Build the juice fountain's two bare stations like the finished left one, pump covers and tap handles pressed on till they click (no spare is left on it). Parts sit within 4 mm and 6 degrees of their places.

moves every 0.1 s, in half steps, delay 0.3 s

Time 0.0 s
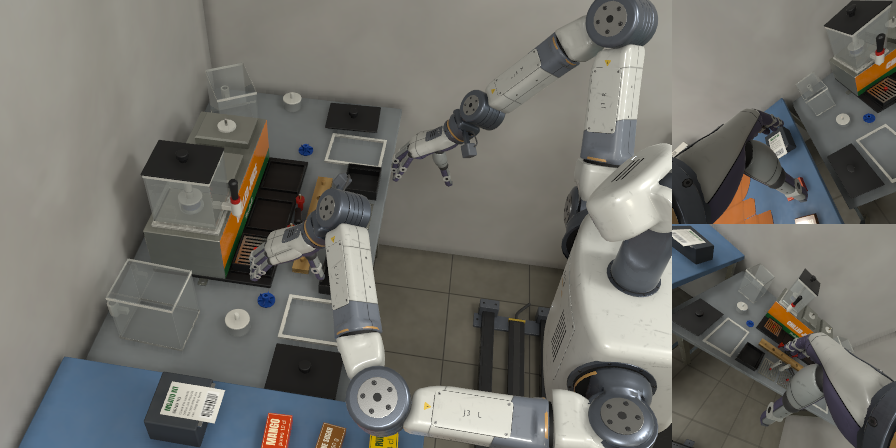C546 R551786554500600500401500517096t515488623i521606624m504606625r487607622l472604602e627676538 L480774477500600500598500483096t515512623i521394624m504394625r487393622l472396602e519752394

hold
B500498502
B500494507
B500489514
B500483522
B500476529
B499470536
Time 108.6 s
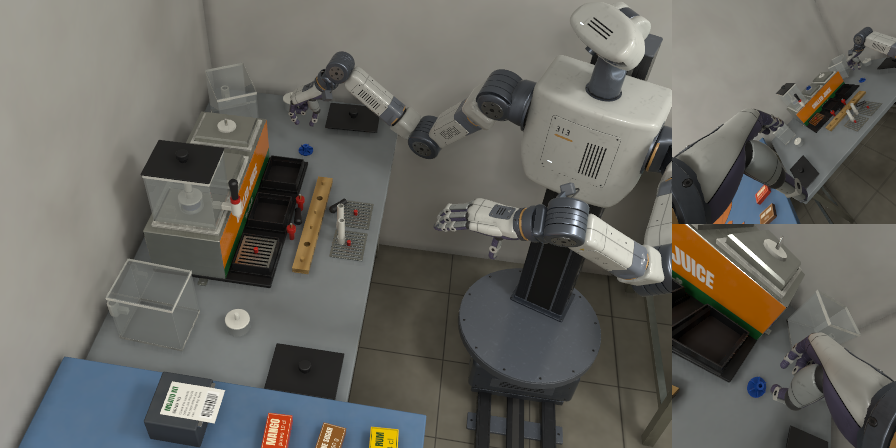C546 R479855686500600499401500517016t515525624i515569625m507544574r490540566l479539559e569845659 L567768494469593519580536452096t515512623i521394624m504394625r487393622l472396602e662782485

R500522500
R500508500
hold
hold
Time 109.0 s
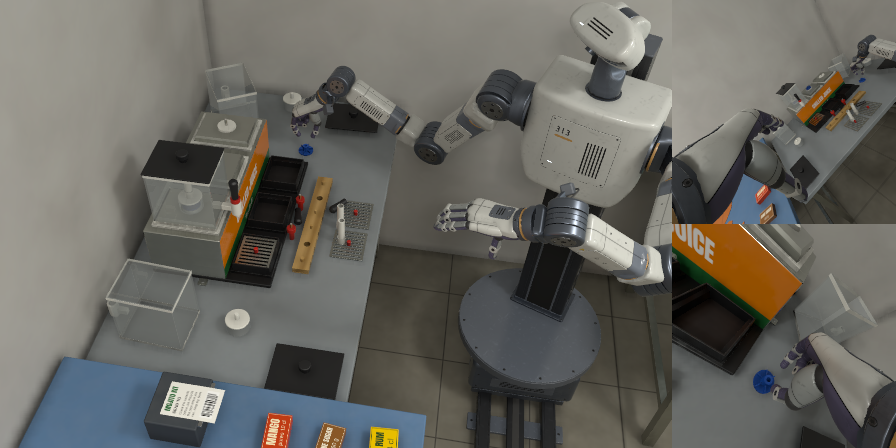C546 R479866687500600500401500517016t515525624i515569625m507544574r490540566l479539559e573848657 L567768494469593519580536452096t515512623i521394624m504394625r487393622l472396602e662782485

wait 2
R500504500500508500500
R499508498503514501500
R499512498503520501500
R499512498503522501500
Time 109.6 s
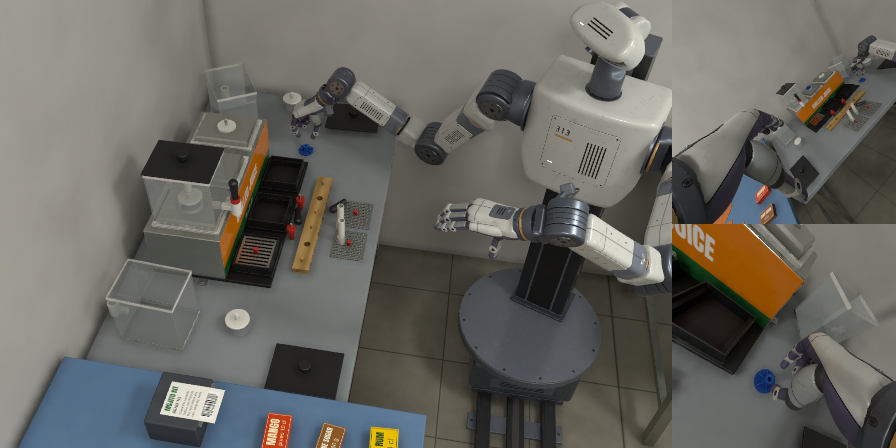C546 R479867687500600500402500517016t515525624i515569625m507544574r490540566l479539559e573848657 L567768494469593519580536452096t515512623i521394624m504394625r487393622l472396602e662782485

R499520498500518500500
R499528498500510500500
R500540500
R500544500
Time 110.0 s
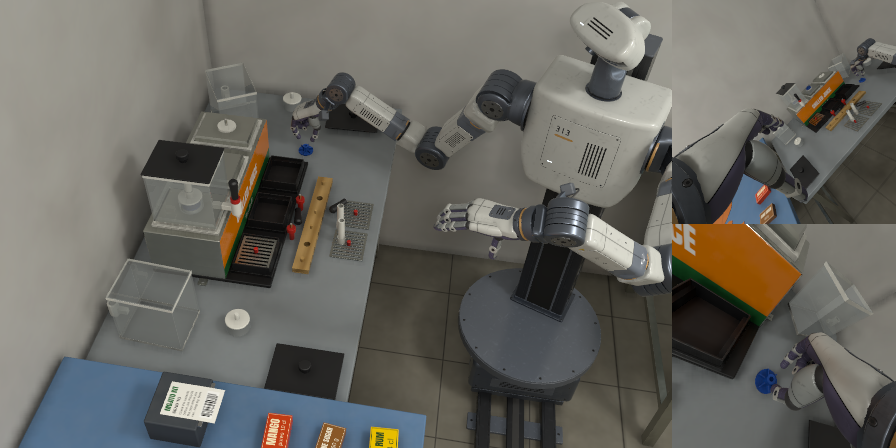C546 R479869687499600501405499530016t515525624i515569625m507544574r490540566l479539559e574850654 L567768494469593519580536452096t515512623i521394624m504394625r487393622l472396602e662782485

R500536500
R500518500
R500506500
hold
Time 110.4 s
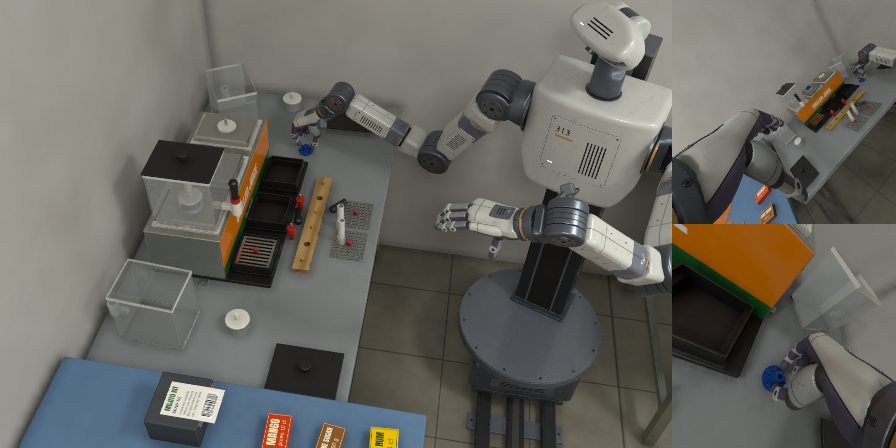C546 R479877687500600501406499533016t515525624i515569625m507544574r490540566l479539559e575852651 L567768494469593519580536452096t515512623i521394624m504394625r487393622l472396602e662782485

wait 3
Rt500504500i500497500
hold
Ri500497500
Rt500503500i500497500
Ri500497500
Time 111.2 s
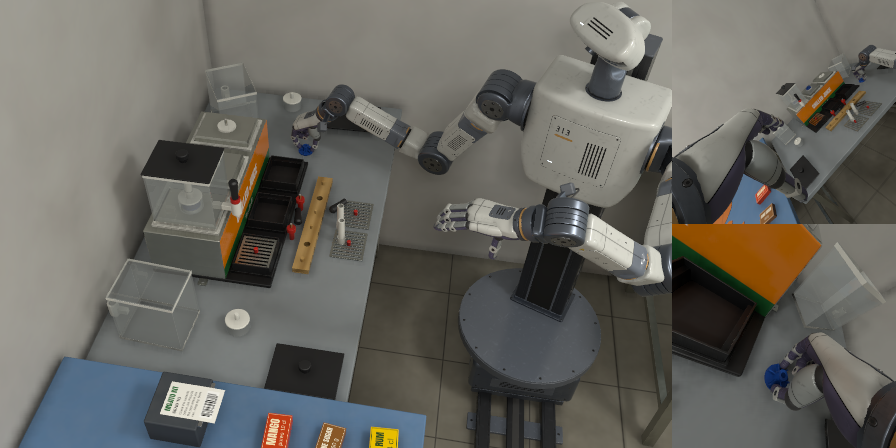C546 R479878687499600501406499533016t515525624i515568625m507544574r490540566l479539559e576852651 L567768494469593519580536452096t515512623i521394624m504394625r487393622l472396602e662782485

Rt500503500i500497500
Rt500503500i500496500
hold
Rt500503500i500496500
